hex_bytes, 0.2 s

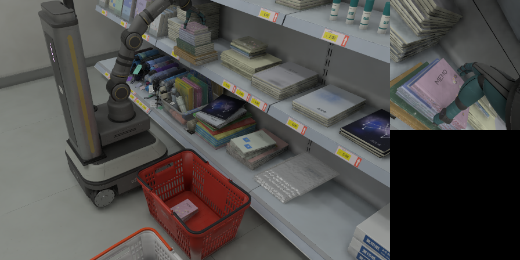R -5 595 1855, 4 100 -3, 82 -1 57, 81, tips 13 -19 99, 18 99 98, 3 98 100. Base. Camera 1378, 0 56 83, 100 0 0

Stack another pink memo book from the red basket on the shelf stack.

7F77E07B67717F38060008008008008017E9811800800800800800800
